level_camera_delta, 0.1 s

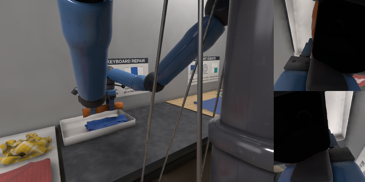R -181 275 883, -6 99 10, -51 -11 86, 48. L -280 276 824, -6 99 9, 51 11 -85, 46. Base. Camera 388, -1 20 98, 100 4 0

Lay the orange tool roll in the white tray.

R500500500500500500497 L500500500500500500499 B505500500
